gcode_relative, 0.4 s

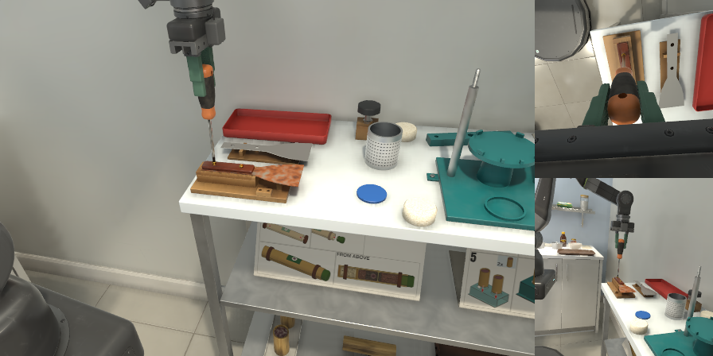R 521 -62 219, 0 0 -100, 99 10 0, 31. Base. Camera -61 -446 492, 74 34 -58, 39 -92 -5

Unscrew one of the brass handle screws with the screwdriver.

G91 G1 X2.5 Y2.0 Z0.0 A0.0 B0.2 C49.6 S0.0
